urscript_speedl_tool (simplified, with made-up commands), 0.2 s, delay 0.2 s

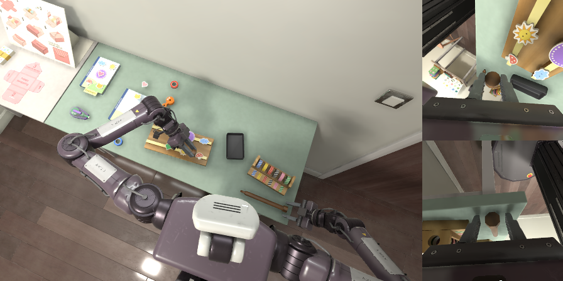R 343 1132 55, -62 74 25, -38 0 -93, 47. L -75 1034 294, 55 66 -51, 24 45 86, 28. Base. Camera 1151, 1 95 32, 100 -1 0

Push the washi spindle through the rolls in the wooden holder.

right: speedl(in_tool([0.000, 0.000, 0.000, 0.00, 0.00, 0.00]), a=5)
right: rq_move(213)
left: speedl(in_tool([0.000, 0.000, 0.000, 0.00, 0.00, 0.00]), a=5)
left: rq_move(210)
set_base([0.000, 0.000, 0.00])
